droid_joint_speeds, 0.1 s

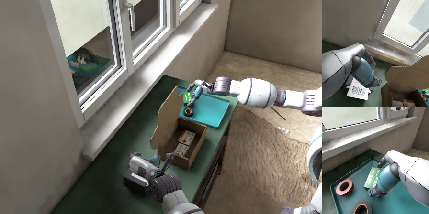R joints 31 35 -19 99 4 -58 97, 772 -353 789, 50 35 -79, 57 -82 0, 56, tips 21 6 154, 21 110 155, 9 54 87. L joints 27 48 -21 116 38 -36 79, 683 198 924, 29 -78 -56, -93 -36 0, 32, tips 22 -22 153, 21 -94 154, 8 -54 93. Torso joints 501. Camera 230 791 1886, 40 -62 -68, -85 -52 -2

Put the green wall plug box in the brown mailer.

[0.00, 0.00, 0.00, 0.00, 0.00, 0.00, 0.00, 0.66, 0.000, 0.000, 0.000, 0.000, 0.000, 0.000, 0.000, 0.004, -0.025, 0.00, 0.00, 0.00, 0.00, 0.00, 0.00, 0.00, 0.73, 0.000, 0.000, 0.000, 0.000, 0.000, 0.000, 0.000, 0.000, 0.000, 0.000]
